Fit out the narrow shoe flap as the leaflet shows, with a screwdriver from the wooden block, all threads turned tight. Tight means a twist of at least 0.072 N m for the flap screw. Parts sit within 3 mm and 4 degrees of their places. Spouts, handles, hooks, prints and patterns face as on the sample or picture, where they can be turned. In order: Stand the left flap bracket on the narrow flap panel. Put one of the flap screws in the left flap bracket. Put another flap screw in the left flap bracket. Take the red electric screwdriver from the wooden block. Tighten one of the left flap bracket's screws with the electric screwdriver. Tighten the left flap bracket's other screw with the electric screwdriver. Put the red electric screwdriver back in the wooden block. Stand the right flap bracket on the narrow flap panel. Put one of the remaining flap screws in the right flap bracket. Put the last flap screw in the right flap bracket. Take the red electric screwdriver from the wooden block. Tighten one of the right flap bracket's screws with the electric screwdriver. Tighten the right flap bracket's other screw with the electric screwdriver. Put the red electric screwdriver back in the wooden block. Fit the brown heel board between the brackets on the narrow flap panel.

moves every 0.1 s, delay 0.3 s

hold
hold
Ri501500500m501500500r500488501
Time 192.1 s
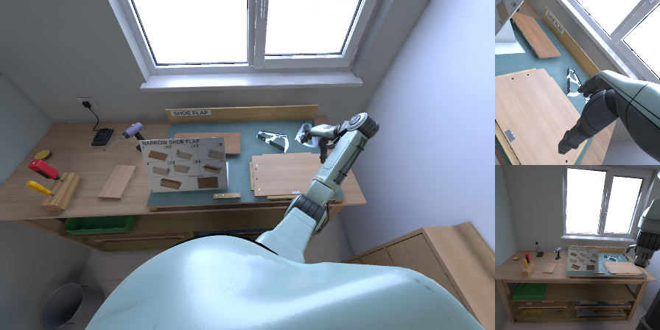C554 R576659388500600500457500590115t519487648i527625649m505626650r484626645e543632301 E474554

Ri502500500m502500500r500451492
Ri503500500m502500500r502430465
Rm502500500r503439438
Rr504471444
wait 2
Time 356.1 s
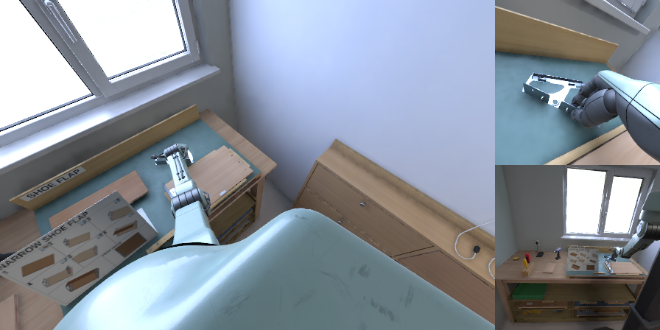C555 R402715407479598499496500600000t519549648i530562649m504563649r486551569e458635304 E448555

R500469500
R500472500
R500481500t504534483i496481491m502484491
R500490500
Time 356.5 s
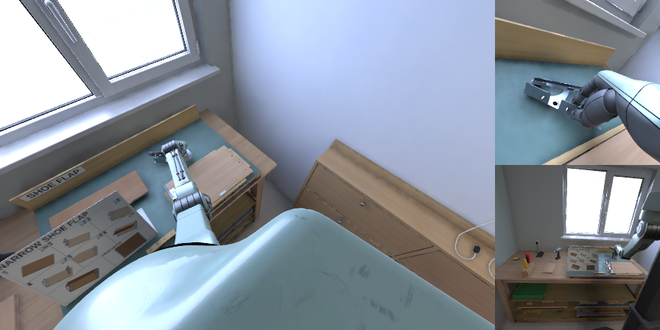C555 R402706407479598499496500600000t519549648i530563650m504562649r486551568e459638301 E448555

R500496500
hold
R500499500
hold
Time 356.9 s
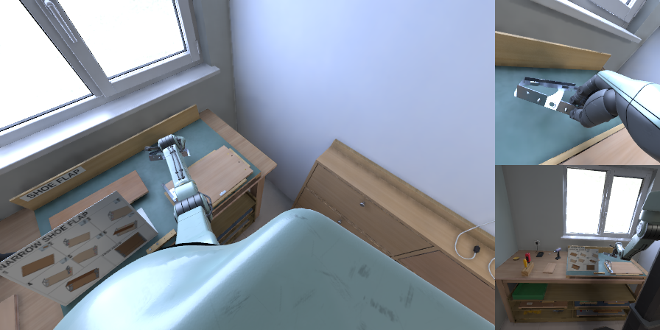C555 R402701407479598499496500600000t522549648i536561649m511564650r486551568e459639301 E448555

hold
R508499497500503500500
R518499494500508500500
R528500491500512500500
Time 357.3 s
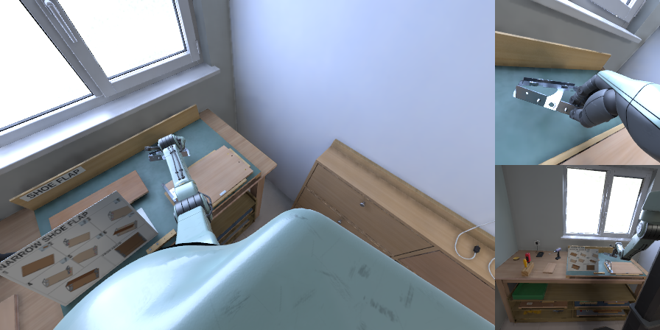C555 R402701407479598499496500600000t522549648i536561649m512564650r486551568e459638301 E448555

R535499488499515500500
R539499485499517500500
R540499484499518499500
R541499483499518499500
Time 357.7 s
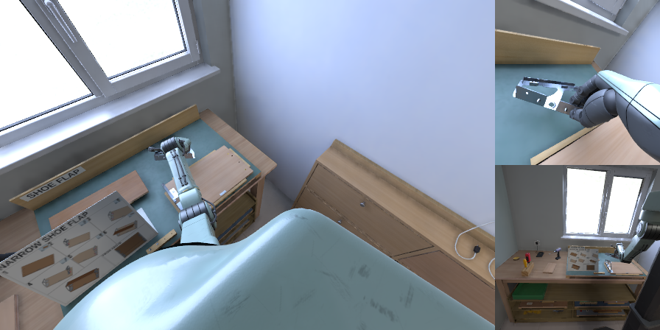C555 R414701403480598502513501599000t522549648i536561649m512564650r486551568e464645294 E448555

R540498482500518499500
R540499481500519499500
R540499481499519500500
R539499480499518500500
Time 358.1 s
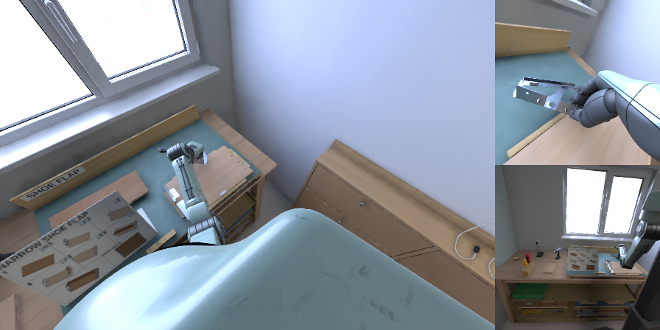C555 R432700396481598507540501592000t522549648i536561649m511564650r486551568e470653284 E448555

R539500480500518499500
R539500479500519499500
R538500479499519499500t503535483
R538500479499518498500
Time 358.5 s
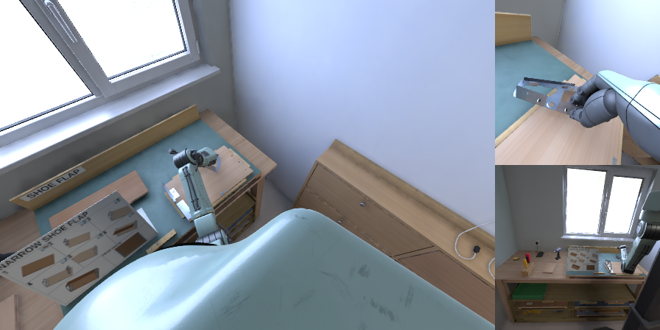C555 R450700387484598512564502577000t522549648i536561649m511564650r486551568e475657276 E448555

R538499479500518498500
R536499479501519499500
R533500480501519499500
R527501483500518499500
